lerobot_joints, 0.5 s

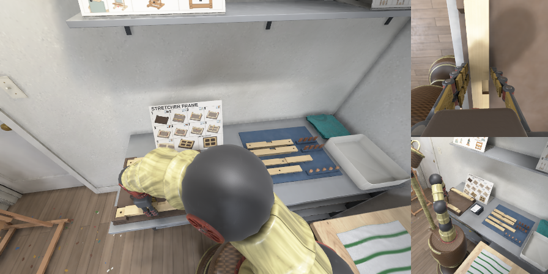R joints -58 5 34 99 0 41 -40, 295 430 867, 0 0 -100, 99 14 0, 49. Torso joints 125. Base. Camera 53 196 1614, 66 -1 -75, -1 -100 0
{"j1.pos": -58.3, "j2.pos": 5.1, "j3.pos": 33.6, "j4.pos": 99.5, "j5.pos": -0.1, "j6.pos": 41.4, "j7.pos": -39.8, "grip.pos": 37, "t1.pos": 124.8, "forward.pos": 0.0, "left.pos": 0.0, "turn_left.pos": 0.0}

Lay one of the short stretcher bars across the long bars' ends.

{"j1.pos": -58.4, "j2.pos": 3.7, "j3.pos": 32.1, "j4.pos": 99.4, "j5.pos": -0.1, "j6.pos": 44.4, "j7.pos": -39.8, "grip.pos": 37, "t1.pos": 124.8, "forward.pos": 0.2, "left.pos": 0.0, "turn_left.pos": 0.0}
